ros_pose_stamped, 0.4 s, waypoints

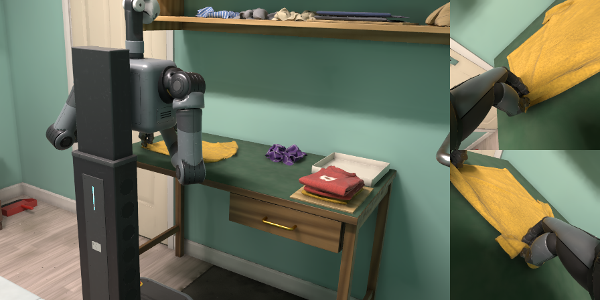R 368 2 32, 1 0 -100, 99 16 1, 0, tips 17 43 121, 25 59 124, 6 58 124, -13 53 121. L 406 291 22, 0 0 -100, -100 3 0, 0, tips 17 -45 120, 25 -59 124, 6 -58 123, -13 -55 121. Base. Camera -1134 -1156 637, 80 52 -29, 55 -84 3
right_pose: {position: {x: 0.3680, y: 0.0021, z: 0.0320}, orientation: {x: 0.646, y: 0.763, z: 0.004, w: 0.004}}
right_gripper: {position: 0.0000}
right_thumb: {thumb_x: 0.0173, thumb_y: 0.0433, thumb_z: 0.1209}
right_index: {index_x: 0.0246, index_y: 0.0591, index_z: 0.1245}
right_middle: {middle_x: 0.0056, middle_y: 0.0582, middle_z: 0.1241}
right_ring: {ring_x: -0.0131, ring_y: 0.0535, ring_z: 0.1213}
left_pose: {position: {x: 0.4065, y: 0.2910, z: 0.0218}, orientation: {x: -0.698, y: 0.716, z: 0.000, w: 0.002}}
left_gripper: {position: 0.0000}
left_thumb: {thumb_x: 0.0171, thumb_y: -0.0452, thumb_z: 0.1197}
left_index: {index_x: 0.0246, index_y: -0.0591, index_z: 0.1239}
left_middle: {middle_x: 0.0056, middle_y: -0.0577, middle_z: 0.1232}
left_ring: {ring_x: -0.0133, ring_y: -0.0548, ring_z: 0.1210}
base: {forward: 0.0000, left: 0.0000, turn_left: 0.000}

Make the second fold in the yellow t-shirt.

right_pose: {position: {x: 0.3863, y: 0.0011, z: 0.0608}, orientation: {x: 0.656, y: 0.755, z: 0.003, w: 0.003}}
right_thumb: {thumb_x: 0.0204, thumb_y: 0.0645, thumb_z: 0.1106}
right_index: {index_x: 0.0236, index_y: 0.0415, index_z: 0.1173}
right_middle: {middle_x: 0.0056, middle_y: 0.0509, middle_z: 0.1206}
right_ring: {ring_x: -0.0133, ring_y: 0.0540, ring_z: 0.1212}
left_pose: {position: {x: 0.4136, y: 0.2910, z: 0.0374}, orientation: {x: -0.698, y: 0.716, z: 0.001, w: 0.002}}
left_thumb: {thumb_x: 0.0203, thumb_y: -0.0633, thumb_z: 0.1105}
left_index: {index_x: 0.0237, index_y: -0.0436, index_z: 0.1177}
left_middle: {middle_x: 0.0056, middle_y: -0.0512, middle_z: 0.1202}
left_ring: {ring_x: -0.0134, ring_y: -0.0547, ring_z: 0.1210}
base: {forward: 0.0000, left: 0.0003, turn_left: 0.000}
